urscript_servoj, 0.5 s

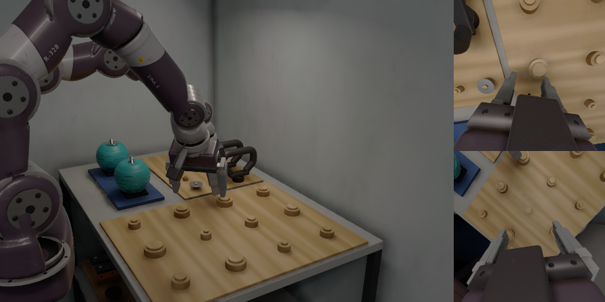R joints -12 -2 37 105 37 25 -70, 431 -55 174, 27 32 -91, 76 -64 0, 94. L joints -1 39 32 62 7 36 -23, 590 163 59, 19 -7 -98, -33 -94 0, 54. Torso joints 688. Base. Camera 23 -864 579, 48 81 -33, 86 -50 1
servoj([-0.2017, -0.0353, 0.6399, 1.8294, 0.6455, 0.4438, -1.2200]) # right
rq_move(0) # right
servoj([-0.0194, 0.6787, 0.5503, 1.0814, 0.1166, 0.6347, -0.4071]) # left
rq_move(109) # left
set_torso([0.688])
set_base([0.000, 0.000, 0.0000])

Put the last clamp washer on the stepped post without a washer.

servoj([-0.1903, -0.0414, 0.6461, 1.8299, 0.6556, 0.4481, -1.2384]) # right
servoj([-0.0267, 0.6761, 0.5502, 1.0836, 0.1095, 0.6339, -0.3954]) # left
set_base([0.001, 0.099, -0.0018])
